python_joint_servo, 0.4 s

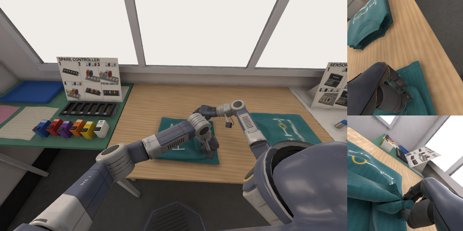R joints 71 43 -64 66 98 -74 -83, 514 -312 853, 23 34 -91, 51 76 41, 1, tips 15 44 121, 20 60 126, 3 59 125, -13 55 122, -27 55 109. L joints -30 59 -64 59 57 -71 -18, 318 -259 853, 4 24 -97, 14 96 24, 0, tips 14 -44 122, 16 -58 125, 4 -58 125, -13 -51 121, -28 -53 109. Torso joints 596. Base. Camera 107 -28 1454, 62 -21 -76, -32 -95 0
right.servo_j([1.240, 0.746, -1.111, 1.145, 1.706, -1.286, -1.442])
right.gripper.move(0.001)
right.move_thumb(0.015, 0.044, 0.121)
right.move_index(0.020, 0.060, 0.126)
right.move_middle(0.003, 0.059, 0.125)
right.move_ring(-0.013, 0.055, 0.122)
right.move_little(-0.027, 0.055, 0.109)
left.servo_j([-0.529, 1.027, -1.121, 1.032, 0.998, -1.237, -0.314])
left.gripper.move(0.000)
left.move_thumb(0.014, -0.044, 0.122)
left.move_index(0.016, -0.058, 0.125)
left.move_middle(0.004, -0.058, 0.125)
left.move_ring(-0.013, -0.051, 0.121)
left.move_little(-0.028, -0.053, 0.109)
torso.move(0.596)
base.move(0.000, 0.000, 0.000)

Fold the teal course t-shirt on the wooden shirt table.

right.servo_j([1.239, 0.746, -1.111, 1.146, 1.705, -1.285, -1.441])
right.gripper.move(0.000)
right.move_thumb(0.020, 0.073, 0.105)
right.move_index(0.020, 0.038, 0.116)
right.move_middle(0.004, 0.049, 0.121)
right.move_ring(-0.013, 0.054, 0.122)
left.servo_j([-0.526, 1.024, -1.122, 1.038, 0.996, -1.238, -0.313])
left.move_thumb(0.020, -0.075, 0.104)
left.move_index(0.020, -0.036, 0.115)
left.move_middle(0.005, -0.047, 0.120)
left.move_ring(-0.013, -0.052, 0.122)
left.move_little(-0.027, -0.053, 0.109)
